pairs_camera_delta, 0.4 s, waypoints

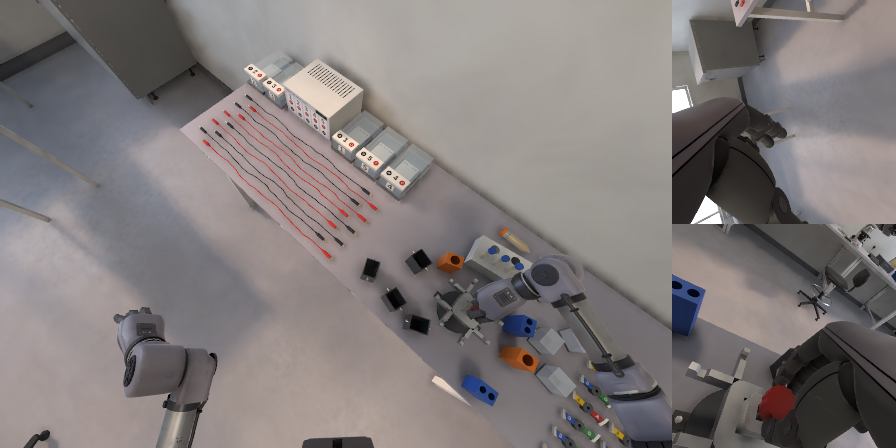R 401 237 725, 0 36 93, -85 49 -19, 28, tips 15 23 124, 22 67 126, 5 66 126, -12 43 56, -28 39 51. L -449 276 595, -68 57 46, 24 77 -59, 96, tips 15 12 123, 26 -105 124, 5 -106 125, -16 -106 122, -40 -102 103. Base. Camera 916, 0 -36 -93

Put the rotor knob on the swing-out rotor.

R: position x=-1 y=+4 z=+10 rotation rx=+0.0 ry=+1.8 rz=+4.7 grip=-14 thumb thumb_x=+2 thumb_y=+21 thumb_z=-6 index index_x=-1 index_y=-11 index_z=-3 middle middle_x=+0 middle_y=-11 middle_z=-4 ring ring_x=+0 ring_y=+0 ring_z=+0 little little_x=+0 little_y=+0 little_z=+1 | L: position x=+0 y=+0 z=+0 rotation rx=+0.1 ry=+0.2 rz=-0.1 | base forward=-1 left=+0 turn_left=+0.0
